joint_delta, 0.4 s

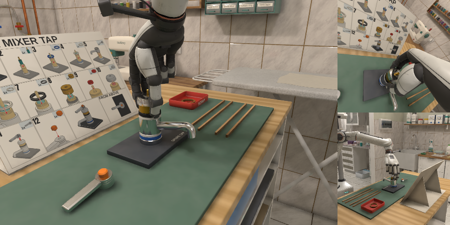R joints -43 21 83 -59 78 55, 601 358 116, -2 -2 -100, 93 -38 -1, 53, tips 21 29 176, 34 104 178, 8 104 178, -14 57 91, -30 55 82. Torso joints 367. Camera 181 697 296, 68 -65 -35, -69 -72 -2

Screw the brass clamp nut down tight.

R573414613758204165499t499500500i500500499m500501499r500500504l501501501
